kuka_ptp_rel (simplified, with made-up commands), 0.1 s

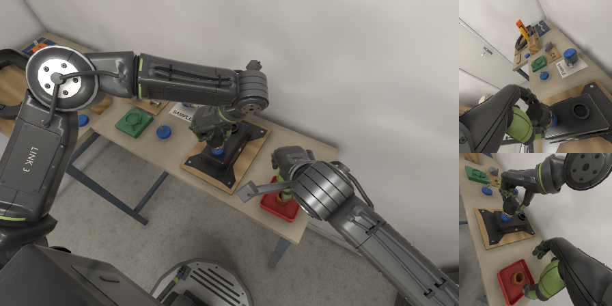R joints 102 52 -86 122 80 -67 40, 440 -119 148, 1 0 -100, 82 57 1, 62, tips 15 8 124, 24 85 126, 7 85 125, -10 40 66, -21 39 59. L joints 123 1 -128 75 121 -104 158, 481 92 137, 0 0 -100, 22 -97 0, 44, tips 15 -19 124, 23 -77 125, 6 -77 125, -10 -40 63, -21 -39 57. Torso joints 349. Base. Camera 200 -170 664, 41 32 -85, 50 -86 -8

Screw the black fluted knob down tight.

R: PTP_REL {A1 -0.17, A2 -0.03, A3 -0.11, A4 -0.02, A5 -0.21, A6 0.13, A7 0.03}
R: GRIP(62.0)
L: PTP_REL {A1 0.41, A2 2.90, A3 2.11, A4 6.36, A5 -6.95, A6 3.28, A7 -6.09}
L: GRIP(28.6)
L: SET_ring({ring_x 0.0, ring_y 0.0, ring_z -1.0})
SET_torso({t1 1.3})
